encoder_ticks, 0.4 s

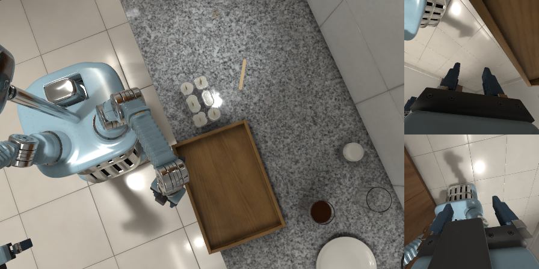R joints -46 13 -29 63 -14 112 13, 424 -202 934, 0 0 -100, 0 -100 0, 94. L joints 1 6 1 57 -2 103 -60, 454 318 953, 25 -29 -92, 82 57 4, 52. Torso joints 238. Camera 409 459 2004, -10 4 -99, 38 93 0
1522,2191,1715,2761,1888,3320,2191,94,2065,2116,2061,2693,2020,3220,1370,52,238

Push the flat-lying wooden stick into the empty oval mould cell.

1522,2191,1715,2760,1888,3320,2191,94,2095,1906,2036,2915,2076,3077,980,52,238
